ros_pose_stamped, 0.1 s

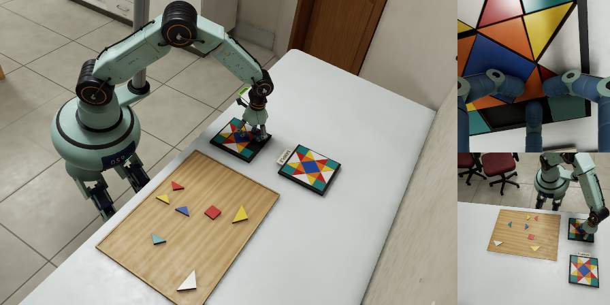R 339 404 21, -1 -1 -100, 53 85 -1, 22, tips 0 -19 132, 16 10 132, -16 10 132. Base. Camera 987 -475 1036, -45 53 -72, 70 71 8
pose: {position: {x: 0.3389, y: 0.4041, z: 0.0211}, orientation: {x: -0.275, y: -0.961, z: 0.005, w: 0.002}}
gripper: {position: 0.0217}
thumb: {thumb_x: 0.0000, thumb_y: -0.0192, thumb_z: 0.1320}
index: {index_x: 0.0159, index_y: 0.0096, index_z: 0.1321}
middle: {middle_x: -0.0161, middle_y: 0.0095, middle_z: 0.1321}
base: {forward: 0.0000, left: 0.0000, turn_left: 0.000}

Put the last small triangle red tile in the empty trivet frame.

gripper: {position: 0.0264}
thumb: {thumb_x: 0.0000, thumb_y: -0.0205, thumb_z: 0.1319}
index: {index_x: 0.0176, index_y: 0.0108, index_z: 0.1321}
middle: {middle_x: -0.0179, middle_y: 0.0107, middle_z: 0.1322}
base: {forward: 0.0001, left: 0.0001, turn_left: 0.000}
